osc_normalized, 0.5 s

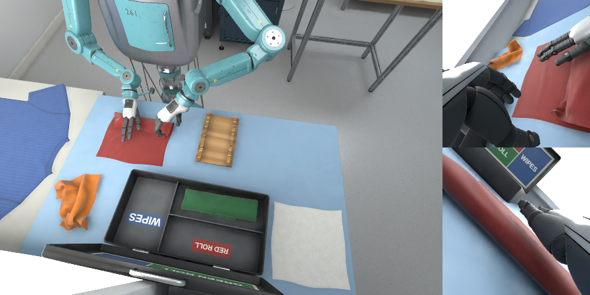R 425 -38 827, 46 7 -88, 88 12 47, 30, tips 56 104 74, 27 144 96, 4 153 102. L 456 144 947, 10 -10 -99, -70 70 -14, 60, tips 15 -9 124, 22 -84 126, 4 -84 125. Base. Camera 894 385 1683, -46 -4 -89, -14 99 3

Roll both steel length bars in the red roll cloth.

[-0.176, 0.005, -0.081, 0.000, 0.000, 0.000, 0.39, 0.000, 0.000, 0.000, 0.000, 0.000, 0.000, 0.000, 0.000, 0.000, 0.000, 0.000, 0.000, 0.000, 0.000, 0.000, -0.24, 0.000, 0.000, 0.000, 0.000, 0.000, 0.000, 0.000, 0.000, 0.000, 0.000, 0.000, 0.000]
